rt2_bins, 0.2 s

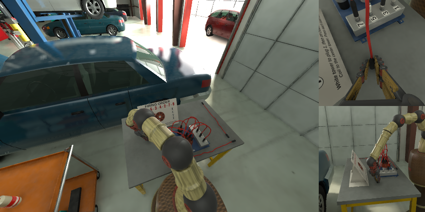R 575 106 26, -25 -44 -86, -88 47 1, 17. Base. Camera 57 169 1009, 66 -23 -71, -32 -95 0

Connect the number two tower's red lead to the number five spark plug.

0 128 128 128 128 128 128 255 128 128 128
